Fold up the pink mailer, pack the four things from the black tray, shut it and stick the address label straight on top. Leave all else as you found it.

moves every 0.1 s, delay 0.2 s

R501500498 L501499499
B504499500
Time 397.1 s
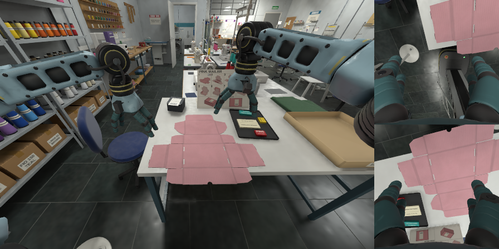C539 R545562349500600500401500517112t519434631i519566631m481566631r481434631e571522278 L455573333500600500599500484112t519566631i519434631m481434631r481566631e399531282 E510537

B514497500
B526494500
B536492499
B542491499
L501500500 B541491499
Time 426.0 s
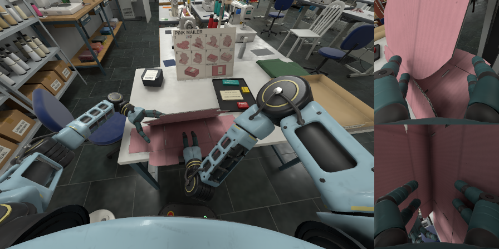C554 R503624316486540591506592461059t519462631i519537631m481537631r481462631e556551300 L466617329585528456449523417112t519566631i519434631m481441634r481566631e403587280 E503553

Ri500522498 L507486519472480495500m500497499
L503488521473489495500m500497499e508508503
L500489522475494496500m500498499e515510509
L499492520478497496500m500498499e519510512
L498493518480499497500m500499499e518507513
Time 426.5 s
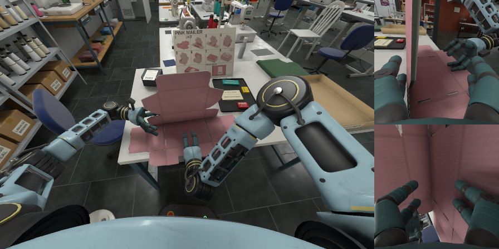C554 R503624316486540591506592461059t519462631i519538631m481537631r481462631e556551300 L470611336598509485485491401112t519566631i519434631m481436632r481566631e398590272 E503553

Rm500519499 L499496515484500498500e516504512
R500503499 L497497513487500498500e514503511
R500496500499499500500i500522498e500492500 L486498514492499499500e512500510
R500487500496499500500i500522498m500519499 L472499515
R500480501494500499500 L454500516
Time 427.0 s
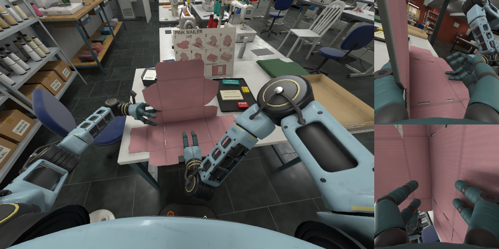C554 R503623316486540591506592461060t519462631i519538631m481538631r481462631e556550300 L468608344599500485486464408112t519566631i519434631m481433631r481566631e405592277 E503553

R500478500493500500500i500514498m500512498 L440499515500499501500
R501483499495500500500i500503500m500497500 L432494512500495502500
R501490499i500486502m500487501 L435490509501492504500
Ri500482502m500484501 L454491505501493504500
R500499499i500484501 L476494501
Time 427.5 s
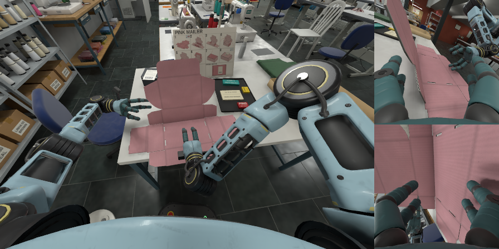C554 R503617316486547587507588453078t519462631i519557630m481553630r481462631e561543298 L446607350599500489490461408112t519566631i519434631m481434631r481566631e408587283 E503553

Rm500493500
hold
hold
hold
Ri500499500 B495503498
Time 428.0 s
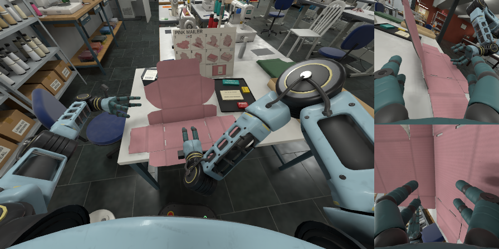C554 R503616316486547587507588453061t519462631i519539631m481539631r481462631e562542298 L437606351600503494495462408112t519566631i519434631m481434631r481566631e406584284 E503553

L501499498500499500500 B484510494
B473518489
B466522486
B468521487
B478515492
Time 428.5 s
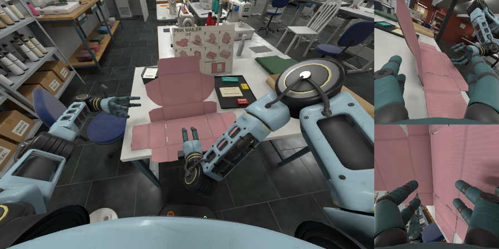C554 R503616315486547587507588453060t519462631i519539631m481538631r481462631e561542299 L437606350600503494496462408112t519566631i519434631m481434631r481566631e405584283 E503553

hold
hold
hold
hold
hold
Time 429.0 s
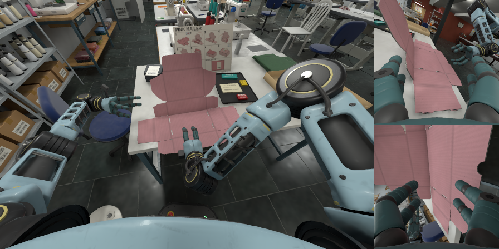C554 R504617317486547587507588453060t519462631i519538631m481538631r481462631e562542299 L438606351600503495496462408112t519566631i519434631m481434631r481566631e406584284 E503553

hold
hold
hold
hold
hold
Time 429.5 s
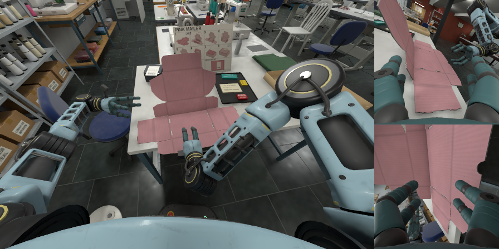C554 R503616316486547587507588453060t519462631i519538631m481538631r481462631e562542299 L437606351600503494496462408112t519566631i519434631m481434631r481566631e405584283 E503553

L501499498
hold
hold
R509502497498506512500t500509500i500491500m500491500r500509500 Lt500490500i500509500m500510500r500490500
R516504494495513523500t500512500i500488500m500488500r500512500 Lt500488500i500512500m500513500r500488500
R523506492493518531500i500488500m500488500 Lt500488500m500512500r500489500
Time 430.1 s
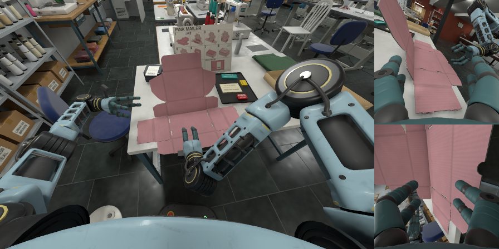C554 R503616316486547587507588453060t519462631i519538631m481538631r481462631e562542298 L438606351600503494496462408112t519566631i519434631m481434631r481566631e406584283 E503553

R525506491492519534500t500508499i500487498m500487498r500512498 Lt500489500i500510500m500511500r500490500
R525507491492519535500t500502500i500496500m500496500r500503500 Lt500488500i500510500m500512500r500489500
R525507491493520535500i500499500 Lt500488500i500511500m500512500r500489500
R524507491493520535500 Lt500490500i500510500m500512500r500490500
R525506491493520535500e541520485 Lt500495500i500510500m500505500r500491500
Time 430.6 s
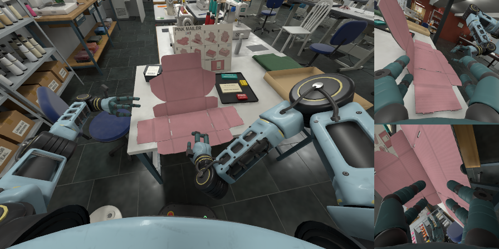C554 R510618314486550585467579448034t519475631i519525631m481524631r481475631e575550298 L437606351600503494496462408087t519550631i519447632m481448631r481553632e405584283 E503553

R525506491495521534500m500501500 Lt500497500i500503500m500505500r500496500
R524507491498523533500 Li500504500r500496500
R523508491501524533500e528538479 L500498498t500497500i500503500m500505500r500497500
R523511492503523534500e533545470 L498498498500500501500t500491499i500512499m500513499r500488499
R520522495503514532500e540543460 L495497498501499502500t500497500i500503500m500504500r500496500
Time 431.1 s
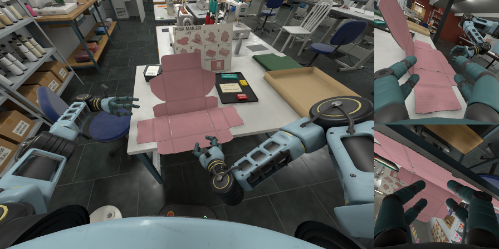C554 R521622310486551585417541462035t519474631i519525631m481525631r481475631e591560292 L437606351600503494496462408063t519539631i519459632m481461631r481540632e405584283 E503553

R516533498503504527500e540535456 L492496498501498503500t500502500i500499500m500498500r500501500
R509532505506498518500e527528464 L490495498502498503500i500496500
R503524512510497510500e513523476 L489494499502498504500m500495500
R497515519509498504500 L490496500502498504500
R495510523507498502500 L492497501502498505500
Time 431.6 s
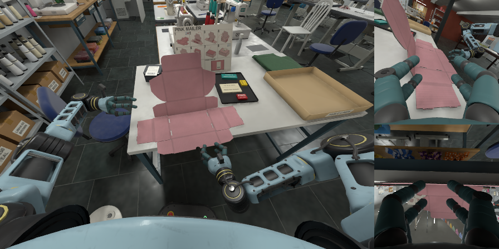C554 R528631310482542589402502480035t519474631i519525631m481526631r481475631e605577278 L435605351600506496499463407057t519537631i519463632m481465631r481536632e403583282 E503553

R494507523 L497500501502497505500
R496503521501499500500 L501502502503497506500
R498498514497500499500 L503503503503497506500
R499494508491500498500 L504504504503497507500
R500493504480500495500 L504504504503496507500
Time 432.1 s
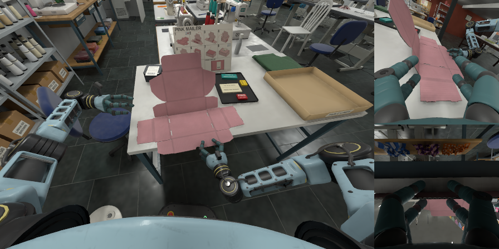C554 R527636319479533592402500478035t519474631i519525631m481526631r481475631e605581276 L432605352599513500504465406060t519538631i519462631m481462631r481538632e400582280 E503553

R500494504468500493500e504467511 L504504504503496507500
R499490504462500492500 L504504504503496507500
R498486505460499492500 L504505504503497507500
R497483506462499492500 L504505504503497507500
R497482508464500493500 L504504504504497506500
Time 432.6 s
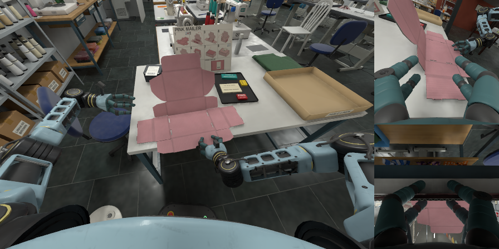C554 R526634322483561578402501479035t519474631i519525631m481525631r481475631e606571280 L433607354597523505512470405060t519538631i519462631m481462631r481538632e398582278 E503553

R496482509465500493500 L505504505504496506500
R496483511465500493500 L505504505503496507500
R496484512465500493500 L505505504503496507500
R496485513465500494500 L504505504503497507500
R496487513465500494500t499500499i500501499 L504505504503497507500
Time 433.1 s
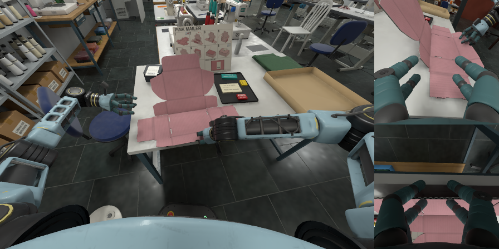C554 R526628325493592538402502478035t519474631i519525631m481525631r481475631e602557287 L435609357594531511519476405060t519538631i519462631m481462631r481538632e396582275 E503553

R497489514465500493500 L505504505503497507500
R496491515465500493500 L505504505503496507500
R496493515466500493500 L505504504503496506500
R496495516466500493500i500501500r500499500 L504505504503496506500
R496497515469500494500m500501500 L505505504503497507500
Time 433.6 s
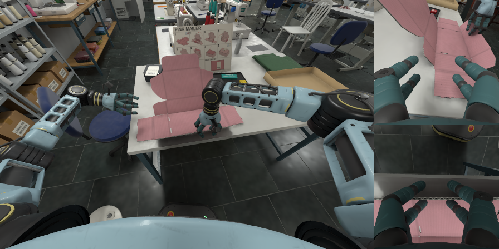C554 R525623329502600495402501478035t519475631i519525631m481525631r481475631e587555295 L436612359590540516525482405060t519538631i519462631m481462631r481538632e394582274 E503553

R497503511484500497500t500500501r500498501 L505505504503497507500
R498510507502500500500i500501501e487501502 L505504504504497507500
R500514504513499502500 L505503504504496507500
R501517504515500503500 L506503504503496507500
R501518504512500503500 L505505505503496507500
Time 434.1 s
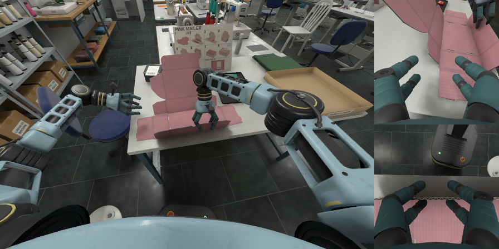C554 R523622335509590458402500478035t518474631i519525630m481525631r481474631e566559299 L438614361585547523532488406060t519538631i519462631m481462631r481538632e394582272 E503553

R501518504510500502500 L505506506503497506500
R502513498506503501500i500499500 L505506505503497506500
R503508491503506501500r500501500 L506504505503497506500
R505503484501510500500 L512503506502500505500
R506502479500514500500i500498500m500500501 L518503508501504503500
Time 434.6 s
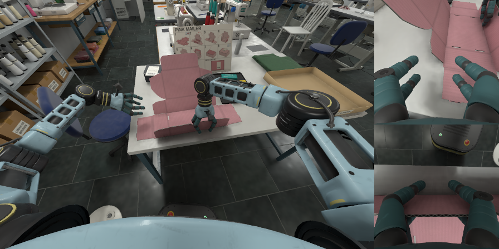C554 R522629337506597476402500478036t518474631i519527631m481526631r481473632e573559298 L440617364578555530538497407060t519538631i519462631m481462631r481538632e393582271 E503553

R506502475499517500500 L523504510501507501500
R506502474498519500500m500499500r500501499 L525504511500508501500
R505502475498517500500 L526503512500508500500
R504502480499514500500t500500499 L526503511500508500500
R502504486500509500500 L525503511500508500500
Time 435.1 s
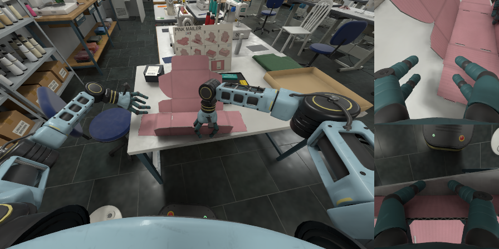C554 R523629330501597477400500497035t518475631i519526631m481526632r481474631e582559296 L446619368578557527533500405060t519538631i519462631m481462631r481538632e398583277 E503553

R502507492e503500499 L524503510501507501500
R502507496500502500500t500499500 L517502507501505501500
Ri500499499r500499501
Rm500501500
hold
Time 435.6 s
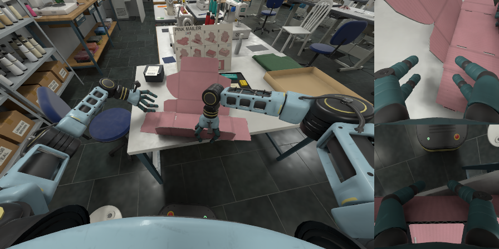C554 R524630325498598478400500509035t518475630i519525631m481525631r481475630e586558294 L456621373580557518522500402060t519538631i519462631m481462631r481538632e408583286 E503553

hold
Rr500498501 L505504500500499500500
L511509502500498500500
Rt500500501i500500501 L520513505
Ri500501501r500497502 L528513506500498500500
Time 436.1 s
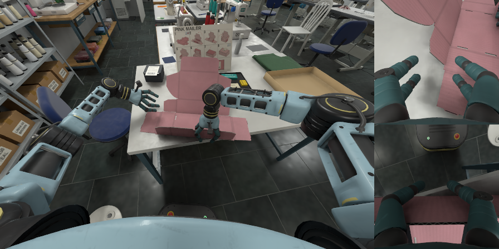C554 R524630325498598478400500509035t518474631i519525630m481525631r481476630e587558294 L457621373580557518522500402060t519538631i519462631m481462631r481538632e409582287 E503553

Rm500501501 L534509501e512503505
Rt500501500 L535505491500500500500
L523501467500504500500
R501504498499501500500r500496501 L510500446500508500500
L505499438500513500500
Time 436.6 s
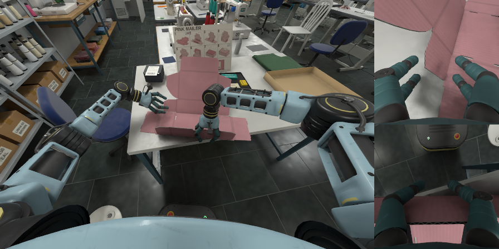C554 R524630325498598478400500509036t518474632i519526631m481526631r481476631e586558294 L469626374580557519523500403060t519538631i519462631m481462631r481538632e413585288 E503553

L509499444500518500500
Rr500496501 L520499462500521500500
Rr500496501 L531499479499521500500
L540499491499515500500i500503500
Rm500502500r500495501 L540499496
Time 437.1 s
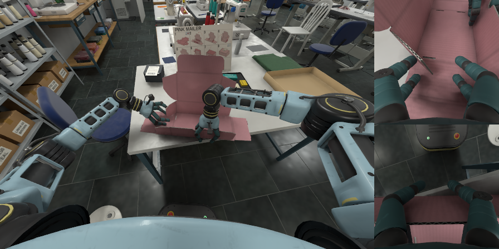C554 R524630325498598479400500510035t518474631i519526631m481525631r481475631e587558295 L474626353582558503503501400062t519538631i519460631m481462631r481538632e404588279 E503553

Rt501500499 L512499494500504500500i500503500e505499504
Ri500499499 L476499491e484495492
L447499488
Rr500494501 L435500486
L434500483i500499500
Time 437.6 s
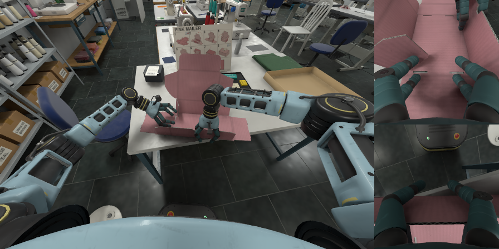C554 R524630325498598478400500510035t519475631i519525631m481525631r481476631e586558295 L479626350581558494492500400059t519538631i519463631m481462631r481538632e408588283 E503553

Rt499500500 L440500478500499500500
Ri500501500 L458500466500496500500
Rt499500501 L480499458500492500500
Ri500501501r500494502 L509499465499489500500
L529499481499486500500
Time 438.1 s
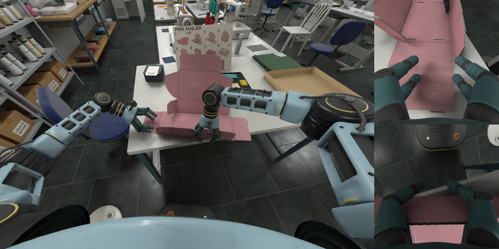C554 R524630325498598478400500510034t519475630i519525630m481525631r481475631e587558295 L455626341582557497495501400059t519538631i519462631m481462631r481538632e394585271 E503553

Ri500501501 L531499504499485499500e498498497
L521499521500485499500e505502507
Rm500502500r500493501 L513498532500488499500
L509499535
L509499531500500500500
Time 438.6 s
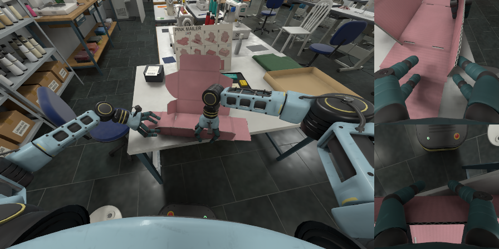C554 R524630325498598478400500510036t518474631i519526631m481526631r481475631e587558295 L463626338581558511513500401060t519538631i519462631m481462631r481538632e388582263 E503553

Rm500502501 L510500524501507501500
Ri500499500 L515499515501515501500t500498500
L521499507501521500500
L531499501500519500500t500497500
Rr500493502 L540499498500513500500
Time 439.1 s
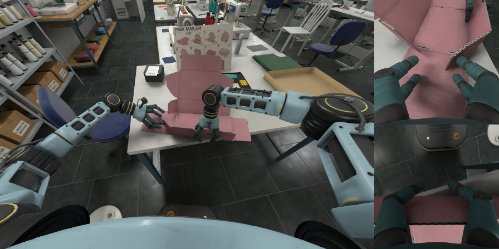C554 R524630325498598478401500510035t518474631i519526631m481526631r481475631e587558295 L467626350582557506508500400061t519539631i519462631m481462631r481538632e396586273 E503553

Rt501500499i500499499m500502501 L548499496500507501500
L551499494
Ri500500499 L542499493
L525499493t500501500
L494500499
